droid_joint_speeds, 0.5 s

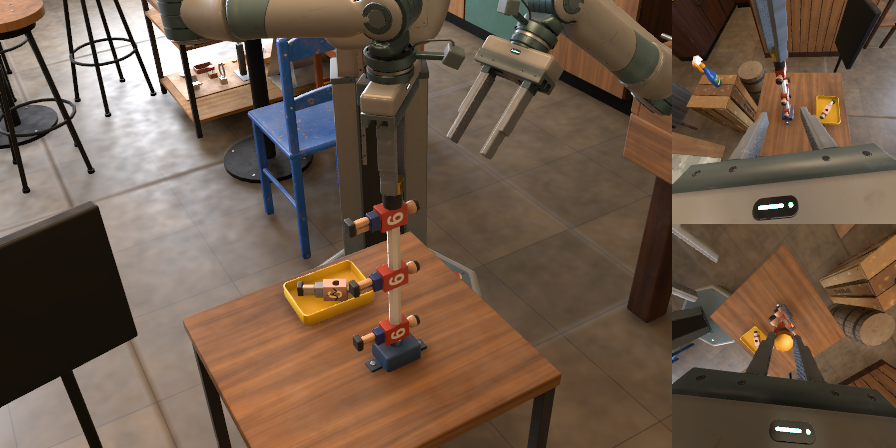R joints 96 13 -85 76 -86 97 -7, 678 -14 375, 0 0 -100, 94 -34 0, 35. L joints 49 40 -33 132 -114 86 17, 571 118 366, 45 -56 -70, -78 -63 0, 60. Torso joints 767. Base. Camera 1607 -67 978, -81 -3 -59, 1 100 -6

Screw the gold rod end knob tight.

[0.02, 0.00, -0.04, 0.00, 0.03, -0.03, 2.00, 0.81, 0.00, 0.00, 0.00, 0.00, 0.00, 0.00, 0.00, 0.53, 0.000, 0.000, 0.000, 0.000]
